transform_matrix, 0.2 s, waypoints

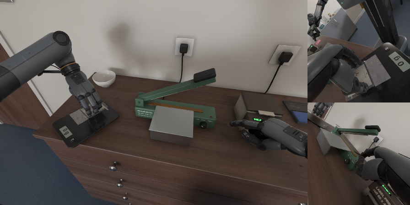R 448 -205 937, 31 30 -90, 67 61 43, 0, tips 35 77 94, 29 110 121, 6 40 65, -13 37 59. L 484 363 922, -1 -1 -100, 49 87 -2, 50, tips 16 -14 124, 26 -79 125, 6 -83 124, -15 -76 121. Camera 132 19 1324, 73 16 -67, 22 -98 0
right matrix: -0.680 0.666 0.308 0.448 0.733 0.612 0.296 -0.205 0.008 0.427 -0.904 0.937; gripper: 0.000; thumb: 0.035 0.077 0.094; index: 0.029 0.110 0.121; middle: 0.006 0.040 0.065; ring: -0.013 0.037 0.059
left matrix: -0.872 0.489 -0.013 0.484 0.489 0.872 -0.012 0.363 0.005 -0.017 -1.000 0.922; gripper: 0.050; thumb: 0.016 -0.014 0.124; index: 0.026 -0.079 0.125; middle: 0.006 -0.083 0.124; ring: -0.015 -0.076 0.121

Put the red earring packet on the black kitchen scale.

right matrix: -0.680 0.666 0.308 0.448 0.733 0.612 0.296 -0.205 0.009 0.428 -0.904 0.937; thumb: 0.035 0.077 0.095
left matrix: -0.871 0.490 -0.013 0.485 0.490 0.872 -0.005 0.365 0.009 -0.011 -1.000 0.919; gripper: 0.035; thumb: 0.018 -0.031 0.121; index: 0.025 -0.069 0.124; middle: 0.006 -0.076 0.123
